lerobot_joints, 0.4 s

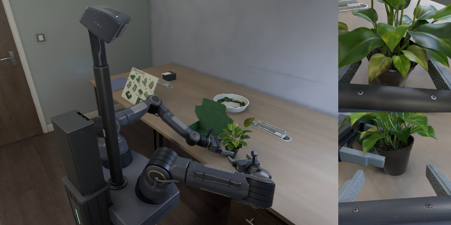R joints 66 70 49 85 22 39 56, 572 -273 63, 57 78 -26, 81 -59 0, 100. L joints 5 88 42 84 -9 -33 114, 610 -185 69, 69 -66 -30, -69 -72 0, 106. Torso joints 481. Base. Camera -381 -672 848, 63 62 -46, 70 -71 0
{"right_j1.pos": 66.3, "right_j2.pos": 70.2, "right_j3.pos": 49.3, "right_j4.pos": 84.7, "right_j5.pos": 22.4, "right_j6.pos": 39.2, "right_j7.pos": 56.2, "right_grip.pos": 91, "left_j1.pos": 5.3, "left_j2.pos": 88.3, "left_j3.pos": 42.3, "left_j4.pos": 84.2, "left_j5.pos": -8.6, "left_j6.pos": -33.2, "left_j7.pos": 114.5, "left_grip.pos": 96, "t1.pos": 480.8, "forward.pos": 0.0, "left.pos": 0.0, "turn_left.pos": 0.0}

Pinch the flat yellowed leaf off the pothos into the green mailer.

{"right_j1.pos": 55.8, "right_j2.pos": 75.8, "right_j3.pos": 47.0, "right_j4.pos": 76.8, "right_j5.pos": 21.9, "right_j6.pos": 38.9, "right_j7.pos": 57.4, "right_grip.pos": 91, "left_j1.pos": 12.5, "left_j2.pos": 82.9, "left_j3.pos": 41.4, "left_j4.pos": 101.3, "left_j5.pos": -14.2, "left_j6.pos": -44.8, "left_j7.pos": 111.8, "left_grip.pos": 96, "t1.pos": 480.7, "forward.pos": 0.0, "left.pos": 0.0, "turn_left.pos": 0.0}
